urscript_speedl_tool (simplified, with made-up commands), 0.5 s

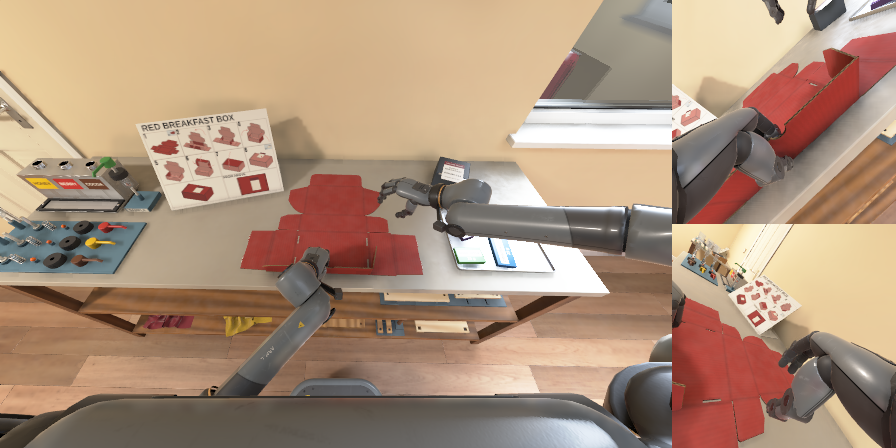R 165 524 479, -30 92 26, -70 -40 59, 50, tips 17 13 123, 27 80 125, 6 80 124, -16 80 121. L -43 647 326, 2 99 10, -19 10 -98, 0, tips 17 -40 121, 24 -55 123, 6 -53 124, -13 -50 120. Base. Head 0 52. Camera 669, 0 79 62, 100 0 0

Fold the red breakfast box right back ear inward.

right: speedl(in_tool([-0.084, -0.021, 0.066, -0.33, 0.14, -0.22]), a=5)
right: rq_move(163)
right: set_thumb([0.002, 0.030, -0.003])
right: set_index([-0.002, -0.017, -0.002])
right: set_middle([0.000, -0.009, -0.002])
right: set_ring([0.000, -0.005, 0.000])
left: speedl(in_tool([0.000, -0.019, -0.100, -0.19, 0.02, -0.01]), a=5)
left: rq_move(255)
left: set_thumb([0.000, 0.000, 0.000])
left: set_index([0.000, 0.000, 0.000])
left: set_middle([0.000, 0.000, 0.000])
left: set_ring([0.000, 0.000, 0.000])
set_base([0.000, 0.000, 0.000])
set_head([0.00, 0.00])
